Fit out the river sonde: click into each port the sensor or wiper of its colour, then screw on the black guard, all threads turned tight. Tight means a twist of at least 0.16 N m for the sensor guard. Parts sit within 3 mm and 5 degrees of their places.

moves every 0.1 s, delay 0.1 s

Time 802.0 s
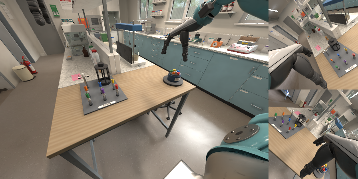C538 R542529358500600500446500584096t515488623i521606624m504606625e609509298 L433498334500600500554500416096t515512623i521394624m504394625e436491255 E468538

hold
R500501500 L500501500
Re501498500 Le493498499
Re502495500 Le489495498
Re503493500 L500500500e486492497
R500501500e504493501 L500501500e485491497
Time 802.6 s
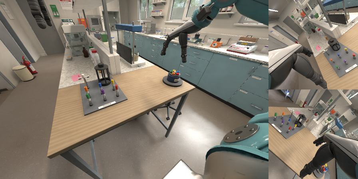C538 R542532359500600500446500584096t515488623i521606624m504606625e609510299 L433501335500600500554500416096t515512623i521394624m504394625e432493255 E468538

Re505491500 Le485490497
Re505490500 Le486489497
Re505490500 Le487489496
Re504490500 Le488489497
Re504491500 Le491490497
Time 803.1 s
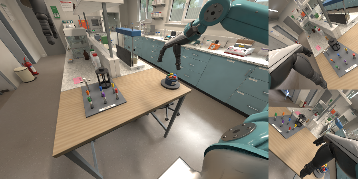C538 R539543362500600500446500584096t515488623i521606624m504606625e610515302 L430511338500600500554500416096t515512623i521394624m504394625e423497256 E468538

R500500500e503492500 L500500500e493491498
Re502494501 L500499500e495493498
R500499500e502496501 Le496494499
Re501497500
hold
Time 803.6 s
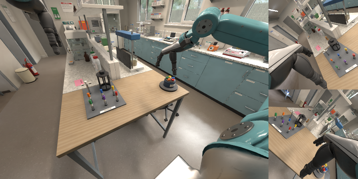C538 R538549364500600500446500584096t515488623i521606624m504606625e610519304 L429517340500600500554500416096t515512623i521394624m504394625e419500257 E468538

hold
hold
hold
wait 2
B502495498
B504488496
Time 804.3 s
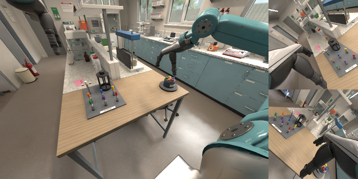C538 R538549364500600500446500584096t515488623i521606624m504606625e610519304 L429517340500600500554500416096t515512623i521394624m504394625e419500257 E468538

B507480493
B509472490
B511465487
B513458485
B516452483
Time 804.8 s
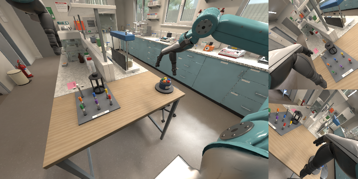C538 R538548364500600500446500584096t515488623i521606624m504606625e610519304 L429517340500600500554500416096t515512623i521394624m504394625e419500257 E468538

B517447482
B518442480
B519439479
B520436477
B521434477
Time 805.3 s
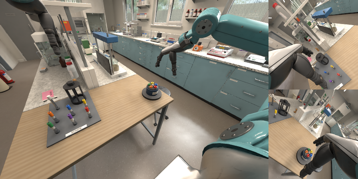C538 R538549364500600500446500584096t515488623i521606624m504606625e613519306 L429517340500600500554500416096t515512623i521394624m504394625e422500261 E468538

B521433476
B521434476
B520435477
B520437478
B519440479
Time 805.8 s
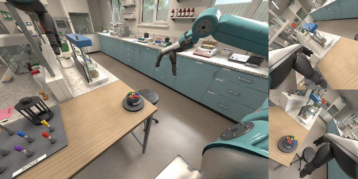C538 R538549364500600500446500584096t515488623i521606624m504606625e613519306 L429517340500600500554500416096t515512623i521394624m504394625e422500261 E468538

B518444480
B516449482
B515455484
B513461486
B510468489
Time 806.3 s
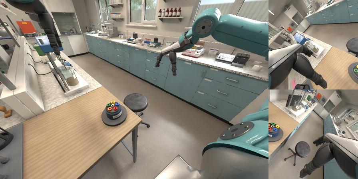C538 R538549364500600500446500584096t515488623i521606624m504606625e611519305 L429517340500600500554500416096t515512623i521394624m504394625e420500259 E468538

B508475491
B506483494
B503491497
hold
hold
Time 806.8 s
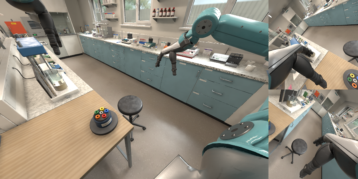C538 R538549364500600500446500584096t515488623i521606624m504606625e610519304 L429517340500600500554500416096t515512623i521394624m504394625e419500257 E468538

hold
hold
hold
E506500
E525502
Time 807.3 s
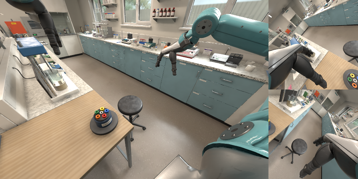C538 R538549364500600500446500584096t515488623i521606624m504606625e610519304 L429517340500600500554500416096t515512623i521394624m504394625e419500257 E468538

E555503
E588505
E617507
E637508
E645509
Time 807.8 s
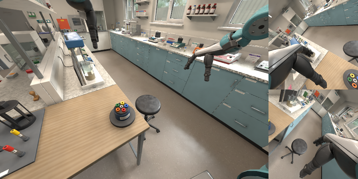C539 R579548345500600500476500597096t515488623i521606624m504606625e627518265 L467517356500600500524500403096t515512623i521394624m504394625e431500281 E486539

E641509
E624508
E598506
E563503
hold
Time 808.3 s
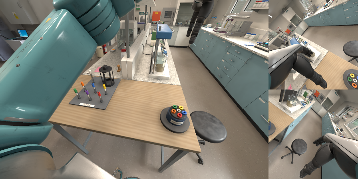C542 R634547259500600500549500587096t515488623i521606624m504606625e615517168 L562516344500600500451500413096t515512623i521394624m504394625e484499315 E530542

hold
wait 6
Li501500500
Li502500500m501500500
Li502500500m502500500
hold
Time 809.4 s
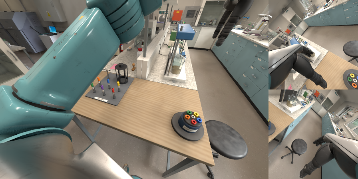C542 R636547249500600500555500583096t515488623i521606624m504606625e610517160 L570516339500600500445500417096t515512623i523395624m506394625e490499315 E534542

hold
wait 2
L488494503t500499500i501503501m500501500
L475490507t500494501i501510501m500507500
L461499512t500489501i500514501m500512500
L454514514t500485501i500512500m500512500
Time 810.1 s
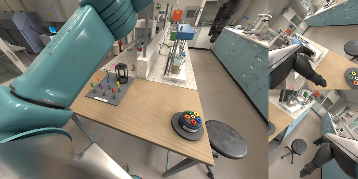C542 R636547249500600500555500583096t515488623i521606624m504606625e610517160 L561514342500600500445500417088t515506624i524405626m506400625e481499321 E534542

L451525515t500487500i500511500m500512500
L452528515t500488500i500511500m500512500e448516527
L453529514t500487500i500511500m500512500
L454530513t500487500i500511500m500512500
L454531513t500489500i500512500m500512500
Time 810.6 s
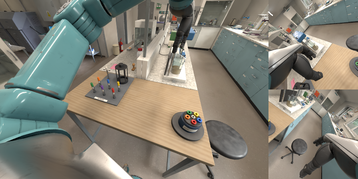C542 R636547249500600500555500583096t515488623i521606624m504606625e610517160 L538527349500600500445501417054t515488624i524420626m506418625e459506333 E534542

L455530513t500491500i500511500m500512500
L455530513t500491500i500506500m501507500
L454530513t500497500i500504500m501505500e452522500
L454531514500501501500t500497500m500503500e449521495
L454531514t500497499i500504499m500503499
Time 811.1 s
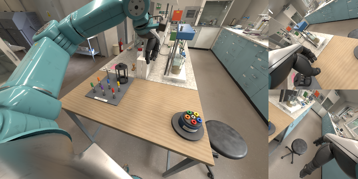C542 R636547249500600500555500583096t515488623i521606624m504606625e610517160 L512544356500600501444501417028t515476625i524433626m507432625e428520336 E534542

L454530514t501485496i499508498m499508497
L454530514499500500500t500498500i500501500m500501500
L455530513t501491498i499503499m500504499
L455531513t499506502i500495501m500497502
L455532513
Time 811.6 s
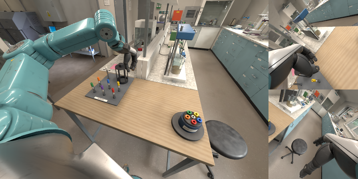C542 R636547249500600500555500583096t515488623i521606624m504606625e610517160 L490559362500600500444500417014t516467623i523438624m506436624e409530330 E534542

L456533513i501496501m500497501
L458535513
L460538512
L464542511
L470544509
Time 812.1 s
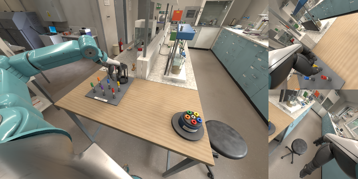C542 R636547249500600500555500583096t515488623i521606624m504606625e610517160 L467580369500600500444500417024t515473625i524433625m506433625e390538313 E534542

L480540506
L489532503
L496518501
hold
L500501500
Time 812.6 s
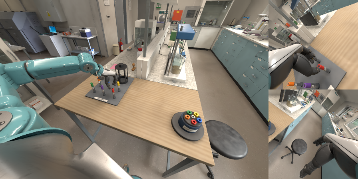C542 R636547249500600500555500583096t515488623i521606624m504606625e610517160 L461593371500600500444500417024t515473625i524433625m506433625e387539310 E534542

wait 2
L500505500
L500511500
L500514500
L500514500t500496500i500503500m500503500
L500513500501501500500t500494500i500505500m500505500
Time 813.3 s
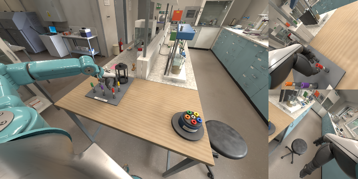C542 R636547249500600500555500583096t515488623i521606624m504606625e610517160 L461597371500600500444500417024t515473625i524433625m506433625e387539310 E534542

L499512500i500505500m500505500
L500509500t500495500i500506500m500505500
L500505500t500495500i500506500m500505500
L500502500t500495500i500506500m500505500
Lt500499500i500503500m500501500
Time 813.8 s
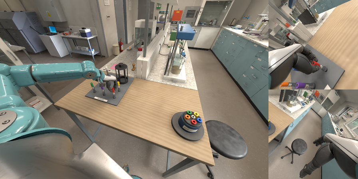C542 R636547249500600500555500583096t515488623i521606624m504606625e610517160 L461602371500600501443500418010t515466625i524441626m506441626e388540311 E534542

Lt501494498i499502499m500502499
Lt501490496i499504498m500504497
Lt501487495i498505497m500505497
Lt501488496
Li499506498m500506498
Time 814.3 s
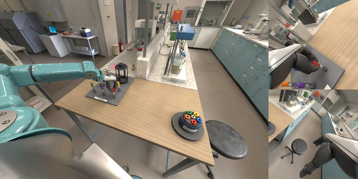C542 R636547249500600500555500583096t515488623i521606624m504606625e610517160 L461602371500600501443500418008t515464624i524442625m506441625e388540311 E534542

L500496500
L500489500
L506479497
L517471491
L530469485
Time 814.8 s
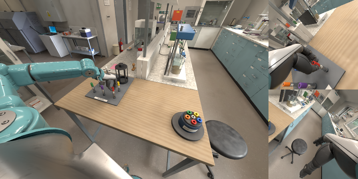C542 R636547249500600500555500583096t515488623i521606624m504606625e610517160 L462596370500600501443500418007t515464624i525443625m507441625e388539311 E534542

L539473479
L546479475
L548483473e529496530
L549486473e534493531
L550488473e538492531
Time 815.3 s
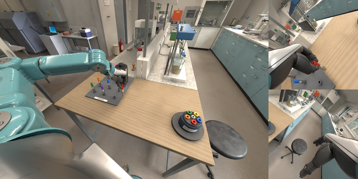C542 R636547249500600500555500583096t515488623i521606624m504606625e610517160 L484584358500600501443500418007t515464624i525443625m507441625e400537324 E534542

L550490473e546494531
L550490473e550494529
L550491473e554491525
L550490473
L550489472
